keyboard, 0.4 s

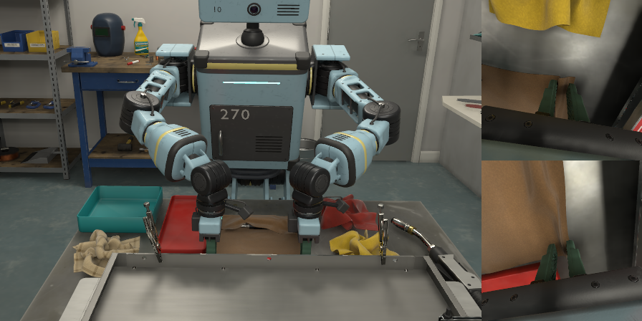R -64 645 1014, 0 100 -1, -3 -1 -100, 17. L 162 645 1014, 1 100 0, -4 0 -100, 18. Base. Camera 659, 0 36 93, 100 -1 0

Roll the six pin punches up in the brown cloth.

R> w3 x8 L> w3 x8
